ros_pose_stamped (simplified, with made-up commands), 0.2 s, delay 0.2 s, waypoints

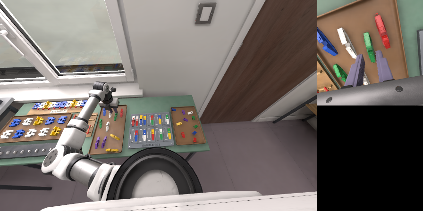R 711 278 64, -1 1 -100, -8 -100 -1, 23. Base. Camera 244 -5 719, 61 -4 -79, -6 -100 0
pose: {position: {x: 0.7109, y: 0.2785, z: 0.0644}, orientation: {x: -0.999, y: 0.039, z: 0.003, w: 0.006}}
gripper: {position: 0.0225}
base: {forward: 0.0000, left: 0.0000, turn_left: 0.000}

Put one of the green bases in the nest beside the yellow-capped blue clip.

pose: {position: {x: 0.7110, y: 0.2794, z: 0.0366}, orientation: {x: -0.999, y: 0.035, z: 0.002, w: 0.006}}
base: {forward: -0.0006, left: 0.0002, turn_left: 0.000}
